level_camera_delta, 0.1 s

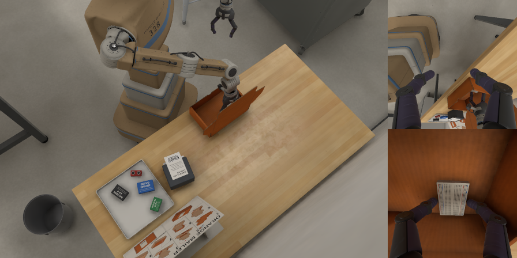R 229 1595 697, 13 98 -17, 79 0 61, 57, tips 0 -37 146, 0 36 146. L 184 1456 1060, 0 95 -31, 94 -10 -31, 69, tips 0 43 146, 0 -43 146. Base. Camera 1613, 2 94 35, 100 -3 0

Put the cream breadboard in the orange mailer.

R499500500500500500517t500492500i500510501 L500500500500500500501t500500500i500500500 B500500500
